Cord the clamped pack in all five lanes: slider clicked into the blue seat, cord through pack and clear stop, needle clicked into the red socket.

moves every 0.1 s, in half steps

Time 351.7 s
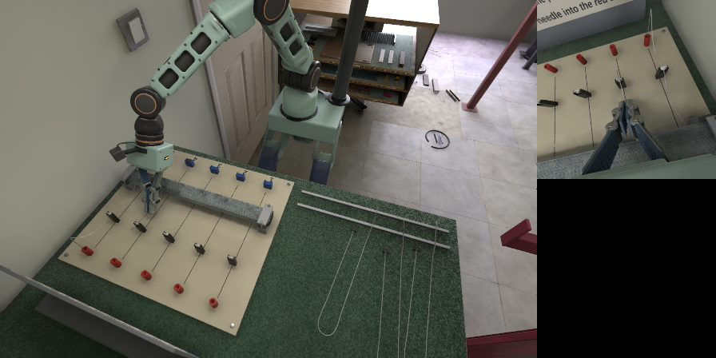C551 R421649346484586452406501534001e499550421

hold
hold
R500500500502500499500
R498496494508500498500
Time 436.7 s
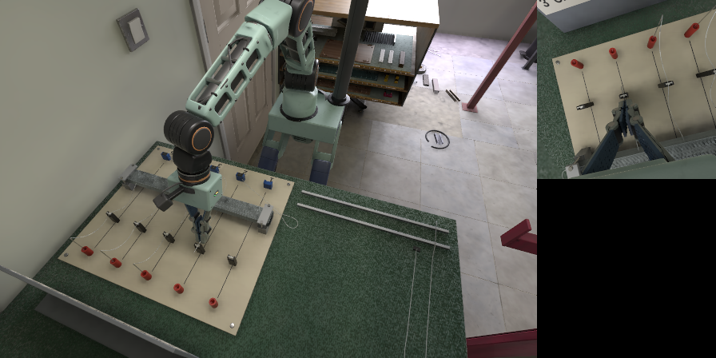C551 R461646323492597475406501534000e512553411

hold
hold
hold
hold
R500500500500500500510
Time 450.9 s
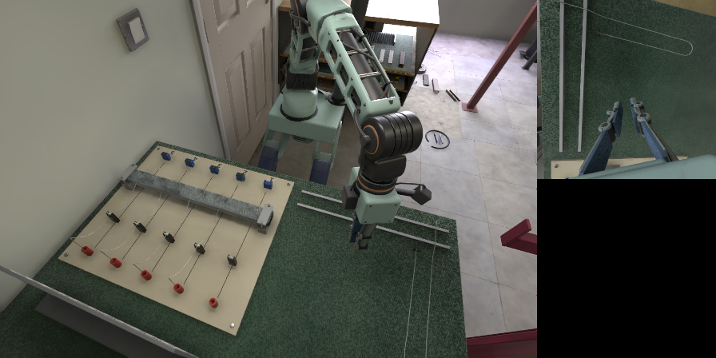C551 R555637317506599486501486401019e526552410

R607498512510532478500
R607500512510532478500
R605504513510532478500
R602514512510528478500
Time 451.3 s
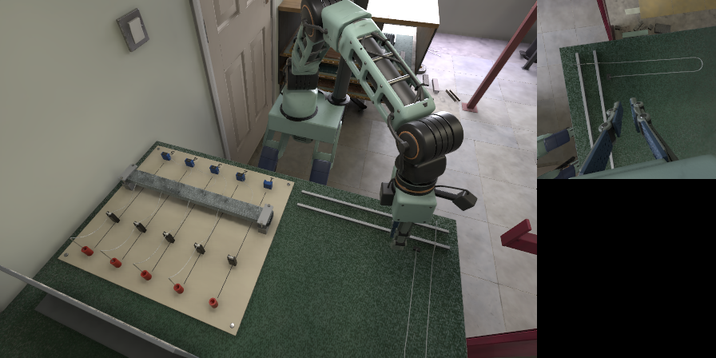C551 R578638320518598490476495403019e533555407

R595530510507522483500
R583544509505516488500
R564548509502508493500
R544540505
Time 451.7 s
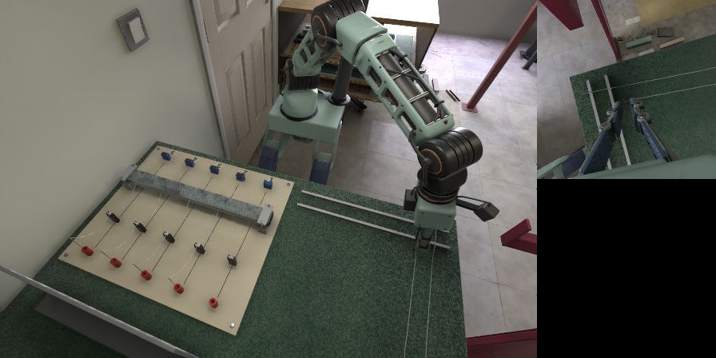C551 R595646322525597492466501406019e538558404

R524526503
R511512503
R503504501
hold
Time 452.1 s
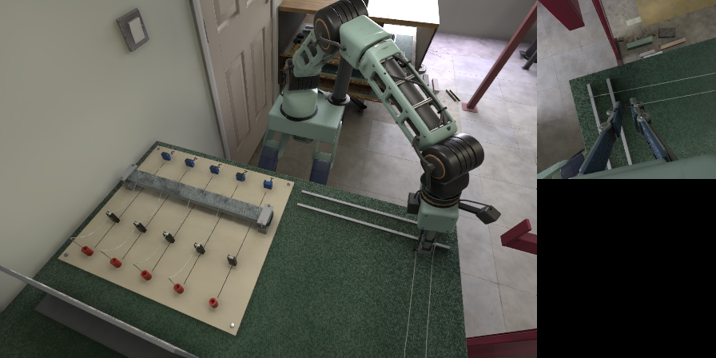C551 R597649322525596491466500406019e540559403

hold
R500500500
hold
R500500500500502500500
hold
R500500500500500500500
R500502500
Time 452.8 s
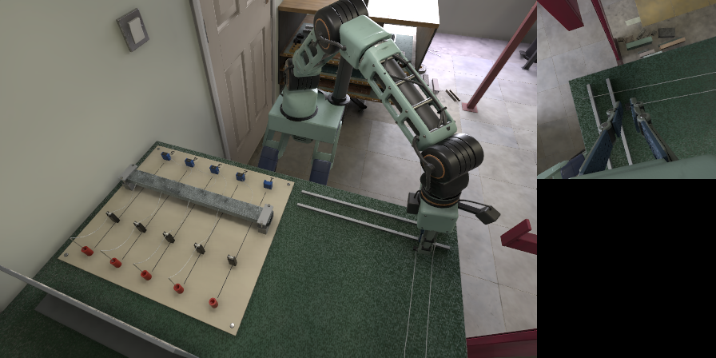C551 R597649322525596491465500406019e540559403

R500514500
R498524501
R500524500
R500516500
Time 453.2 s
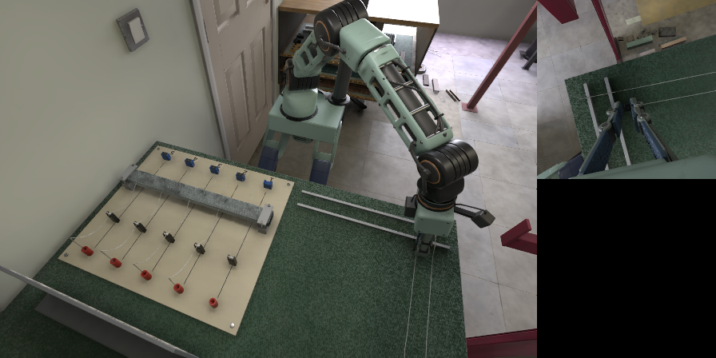C551 R597653322525596491465500406019e540560402

R500508500
hold
hold
R500500500500500500481
hold
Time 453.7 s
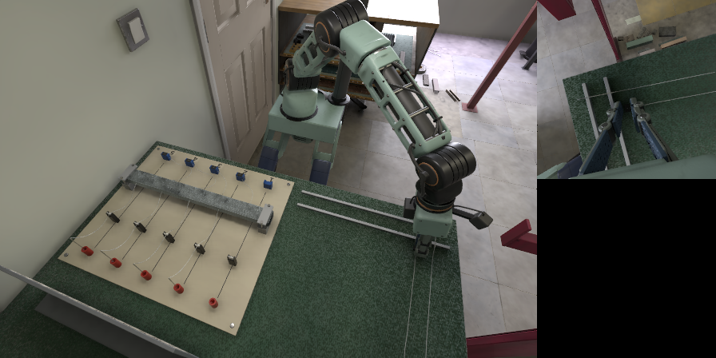C551 R597654322525596491466500406019e540560402

hold
hold
hold
hold
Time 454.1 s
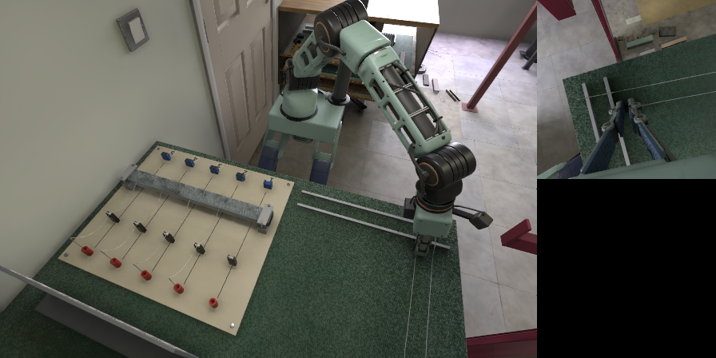C551 R597654322525596491466500406010e540560402

hold
hold
R497484503
R490468507
R470454518e474472525
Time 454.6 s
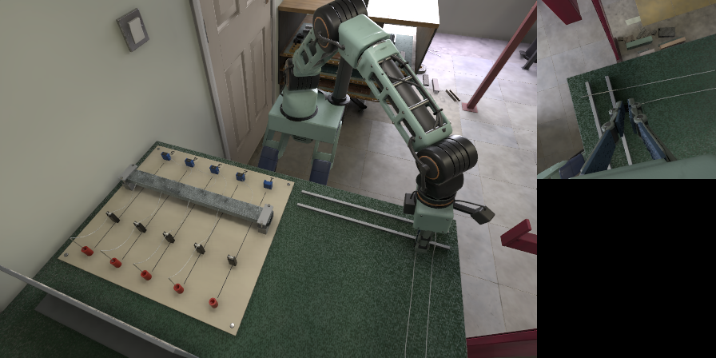C551 R595650323525596491466500406010e540559403

R448452529
R426464538
R411484545
R404496547
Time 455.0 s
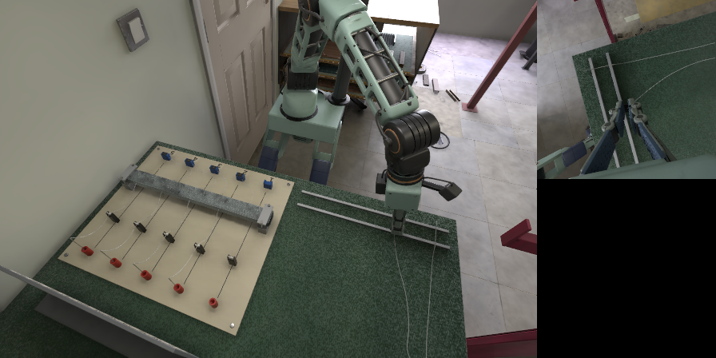C551 R581644330525596491465500406010e531549413

R406496547
R404496547
R403496545
R401498546503498501500
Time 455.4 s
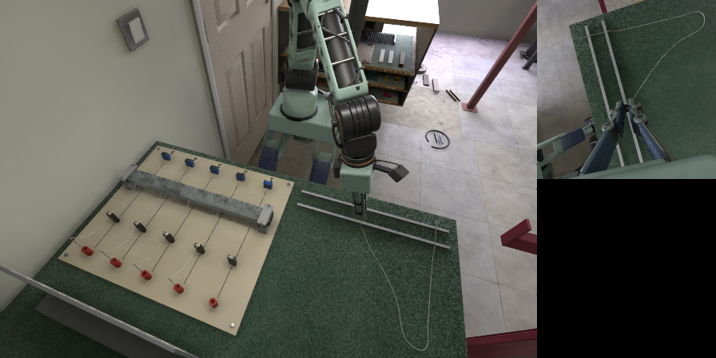C551 R560643340525596490465500406010e523542426

R404498547
R406496547
R406496547
R406498547
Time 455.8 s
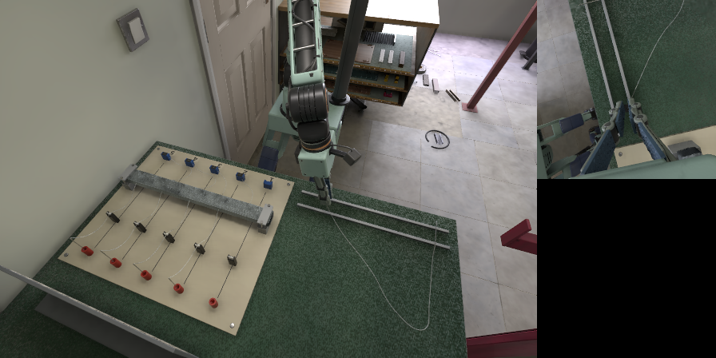C551 R537642352525596491466500406010e520538436

R401498546
R403496545
R404496547
R408498546501498502500
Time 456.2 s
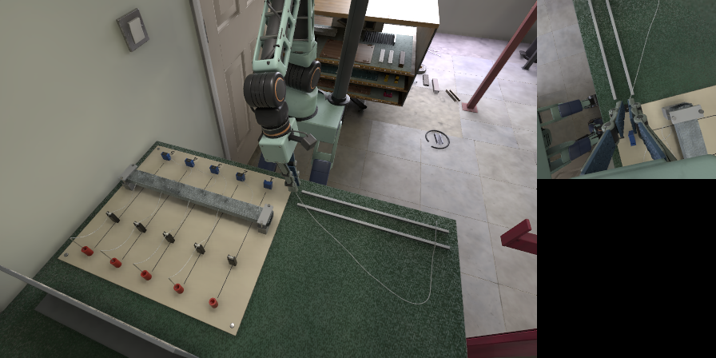C551 R516642362525596491466500406010e518536444

R411502543
R429512535
R450520526
R471518515
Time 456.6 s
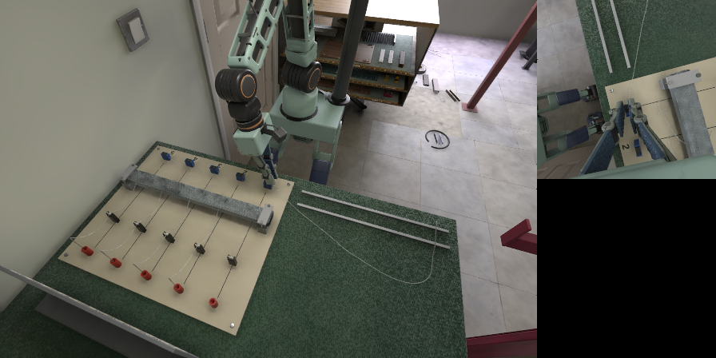C551 R502644369525596491467500406010e516536446

R486510509
hold
R500502500500500500500
hold
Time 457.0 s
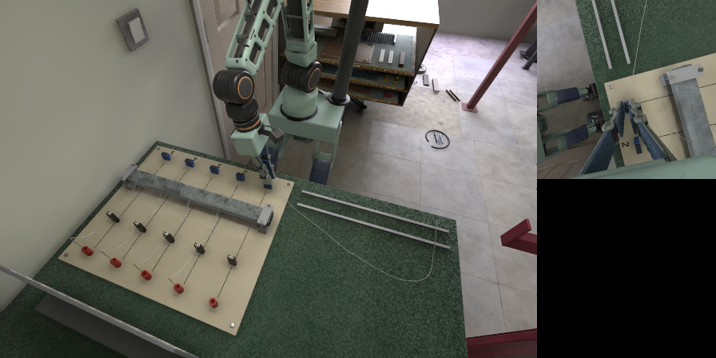C551 R501645369525597491467500406010e515536446

hold
hold
R500504500500498500500
R500508500500496500500
R500510500500496500500
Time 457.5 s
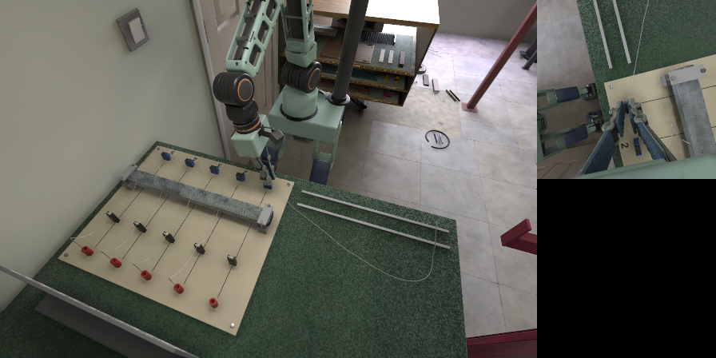C551 R501646369525597492469500405010e515536445

R500510500
R500512500
R500514500
R502510499
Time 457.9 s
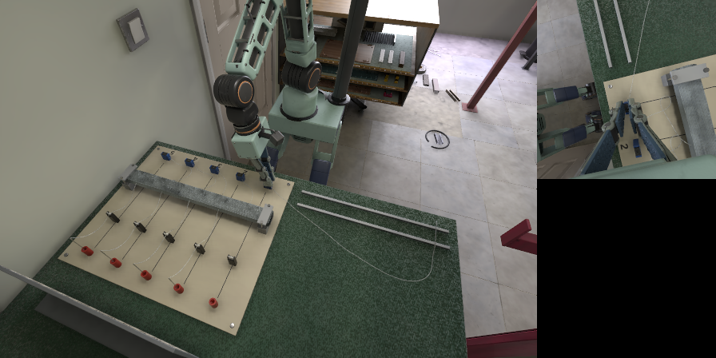C551 R501647370525597492469500405010e514536444

hold
hold
R500504500
R500500500
R500498500
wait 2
R500500500
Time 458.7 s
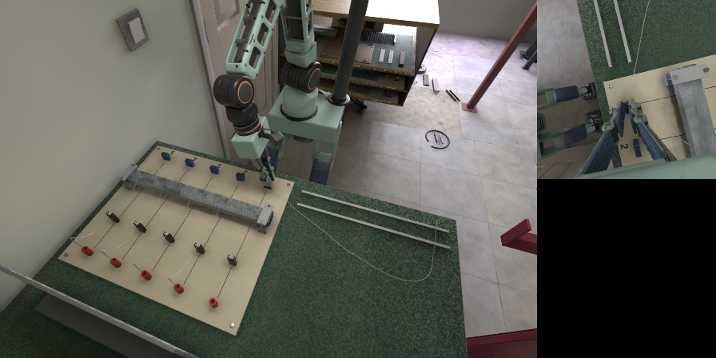C551 R501647370525597492469500405010e514536445

R500500500500500500510
R500500500500500500505
hold
hold
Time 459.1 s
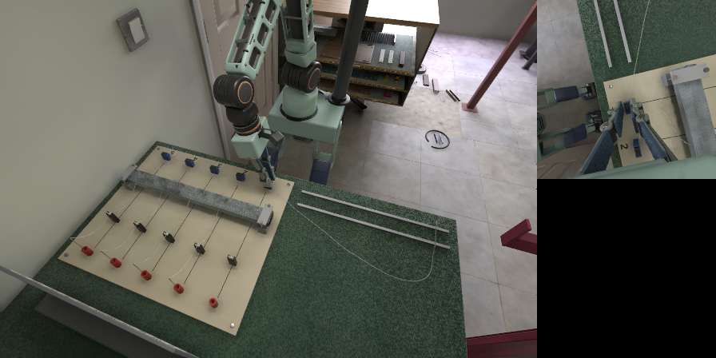C551 R501647370525597492469500405016e514536445

hold
R504490499
R511480496500496500500
R534484487499486503500
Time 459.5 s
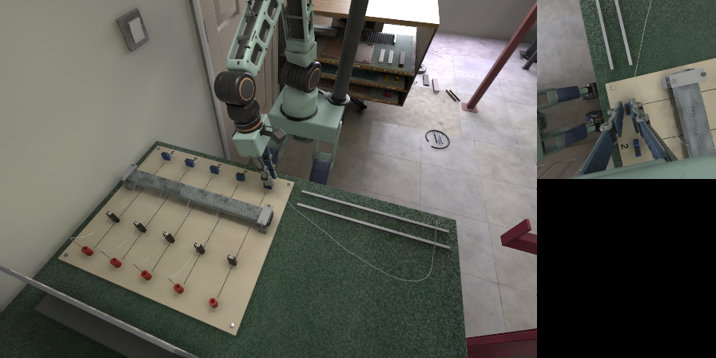C551 R503645369525597492471500404015e515536445

R560494477497476505500
R585500469498466507500
R594500466498462507500
R598500465497462505500e503508476
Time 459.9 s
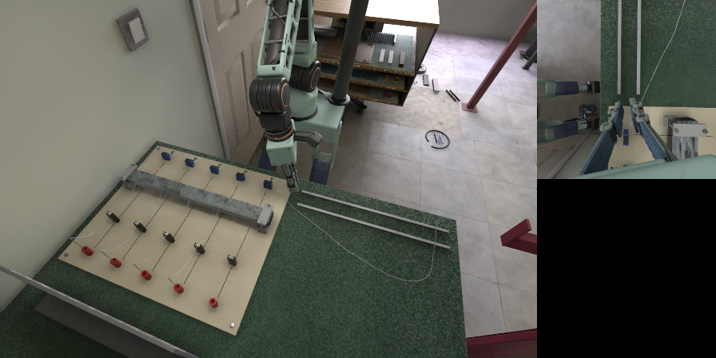C551 R521645362521598497497497400015e518536442

R598500465495462506500
R597500463495460506500
R602500464495460506500
R598500465495462506500
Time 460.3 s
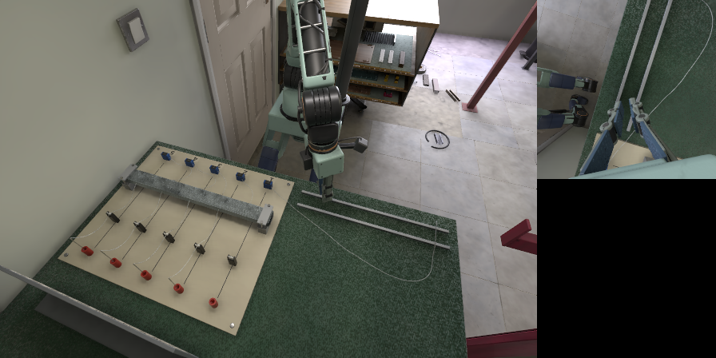C551 R543645355517599500526495404015e519539435

R600498464495460506500
R598500465497460505500
R600500464495462506500
R598500465495462506500
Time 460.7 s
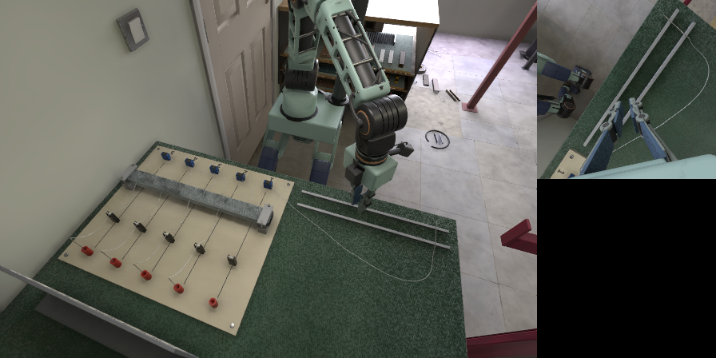C551 R564644347511599502554495416016e524544423

R600500464495460506500
R597502463495460506500
R599500462495460506500
R598500465496462508500e549550443
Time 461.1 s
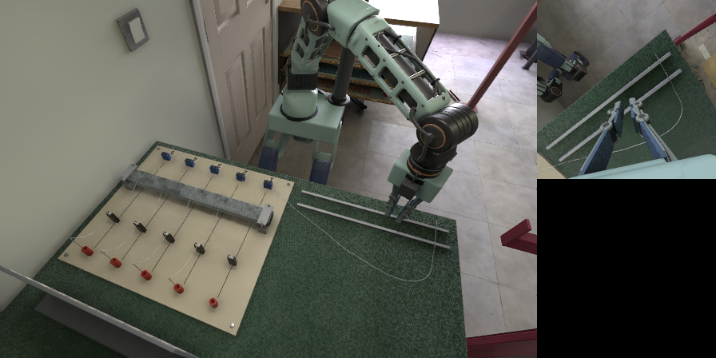C551 R585644339506600502577497436015e533552410

R598500465495462506500
R596504465495464506500
R586510468495468506500
R569520474497478503500
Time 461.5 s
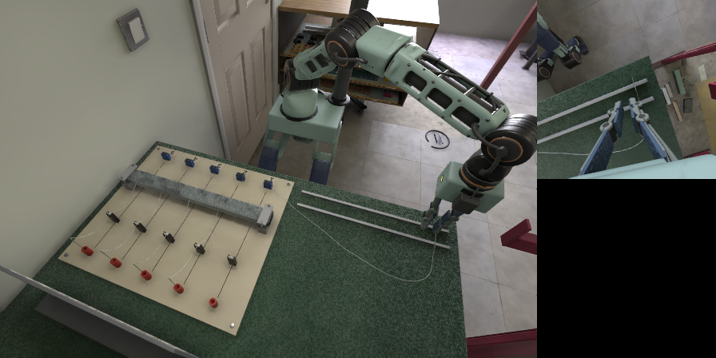C551 R606645332501600501591500458015e547565399

R545526482498490501500
R524520490
R513512494
R503506497
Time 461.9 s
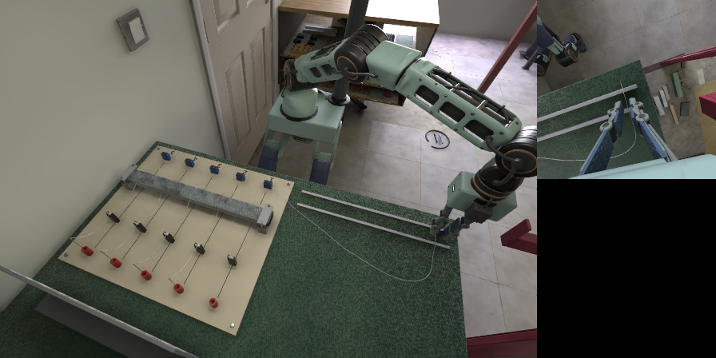C551 R610649330500600501592500460015e553572396

hold
hold
R500498500
hold
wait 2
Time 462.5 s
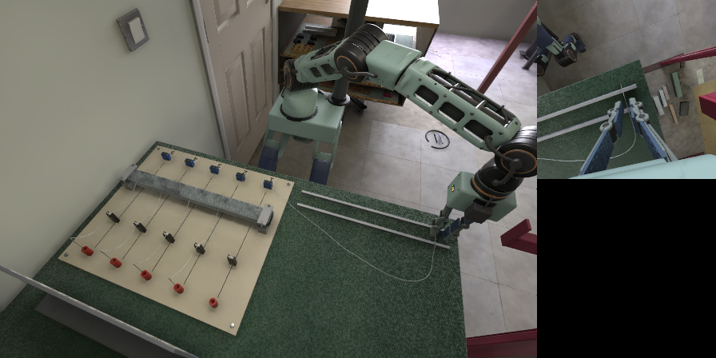C551 R610649330501600500591499460015e553571396

R500514500500498500500
R500526500
R500526500
R500516500
